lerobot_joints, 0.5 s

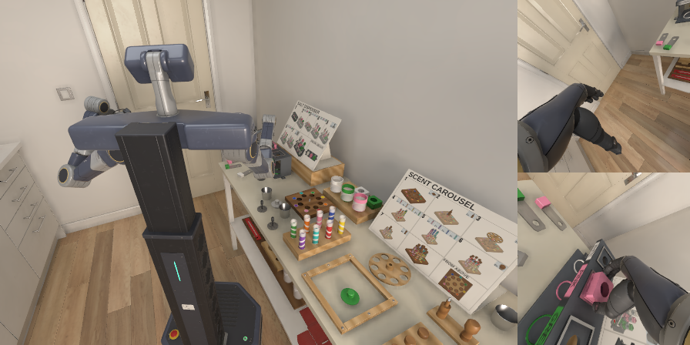R joints 16 50 -13 63 16 -70 -39, 687 -286 150, 18 -31 -93, 88 47 2, 49, tips 13 14 124, 23 78 125, 6 79 125, -10 43 56, -22 41 51. L joints -96 -66 142 121 76 -111 16, 349 369 325, 0 0 -100, -100 0 0, 96, tips 15 12 123, 21 -106 124, 4 -106 125, -13 -107 122, -28 -104 102. Torso joints 601. Base. Camera -736 -350 803, 86 8 -51, 8 -100 -4
{"right_j1.pos": 16.4, "right_j2.pos": 50.1, "right_j3.pos": -12.8, "right_j4.pos": 63.1, "right_j5.pos": 15.9, "right_j6.pos": -69.8, "right_j7.pos": -38.6, "right_grip.pos": 51, "right_thumb_x.pos": 12.7, "right_thumb_y.pos": 13.8, "right_thumb_z.pos": 124.2, "right_index_x.pos": 23.2, "right_index_y.pos": 77.9, "right_index_z.pos": 125.0, "right_middle_x.pos": 5.7, "right_middle_y.pos": 78.5, "right_middle_z.pos": 124.9, "right_ring_x.pos": -9.7, "right_ring_y.pos": 42.8, "right_ring_z.pos": 55.8, "right_little_x.pos": -21.7, "right_little_y.pos": 41.4, "right_little_z.pos": 51.2, "left_j1.pos": -95.5, "left_j2.pos": -66.5, "left_j3.pos": 141.6, "left_j4.pos": 121.4, "left_j5.pos": 76.4, "left_j6.pos": -110.6, "left_j7.pos": 16.3, "left_grip.pos": 100, "left_thumb_x.pos": 15.0, "left_thumb_y.pos": 12.0, "left_thumb_z.pos": 123.1, "left_index_x.pos": 21.1, "left_index_y.pos": -105.7, "left_index_z.pos": 124.2, "left_middle_x.pos": 4.0, "left_middle_y.pos": -106.2, "left_middle_z.pos": 125.3, "left_ring_x.pos": -12.6, "left_ring_y.pos": -106.9, "left_ring_z.pos": 121.5, "left_little_x.pos": -28.2, "left_little_y.pos": -104.4, "left_little_z.pos": 102.2, "t1.pos": 600.8, "forward.pos": 0.0, "left.pos": 0.0, "turn_left.pos": 0.0}

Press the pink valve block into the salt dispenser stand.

{"right_j1.pos": 16.4, "right_j2.pos": 51.4, "right_j3.pos": -12.6, "right_j4.pos": 63.8, "right_j5.pos": 16.4, "right_j6.pos": -72.8, "right_j7.pos": -38.5, "right_grip.pos": 36, "right_thumb_x.pos": 19.2, "right_thumb_y.pos": 57.3, "right_thumb_z.pos": 110.8, "right_index_x.pos": 22.0, "right_index_y.pos": 56.2, "right_index_z.pos": 120.7, "right_middle_x.pos": 5.5, "right_middle_y.pos": 58.4, "right_middle_z.pos": 119.1, "right_ring_x.pos": -9.8, "right_ring_y.pos": 42.9, "right_ring_z.pos": 55.4, "right_little_x.pos": -21.2, "right_little_y.pos": 41.0, "right_little_z.pos": 51.6, "left_j1.pos": -95.2, "left_j2.pos": -66.6, "left_j3.pos": 142.0, "left_j4.pos": 121.5, "left_j5.pos": 76.8, "left_j6.pos": -110.8, "left_j7.pos": 16.2, "left_grip.pos": 100, "left_thumb_x.pos": 15.0, "left_thumb_y.pos": 12.0, "left_thumb_z.pos": 123.1, "left_index_x.pos": 21.1, "left_index_y.pos": -105.7, "left_index_z.pos": 124.2, "left_middle_x.pos": 4.0, "left_middle_y.pos": -106.2, "left_middle_z.pos": 125.3, "left_ring_x.pos": -12.6, "left_ring_y.pos": -106.9, "left_ring_z.pos": 121.5, "left_little_x.pos": -28.2, "left_little_y.pos": -104.4, "left_little_z.pos": 102.2, "t1.pos": 600.3, "forward.pos": -0.1, "left.pos": 0.0, "turn_left.pos": 0.0}
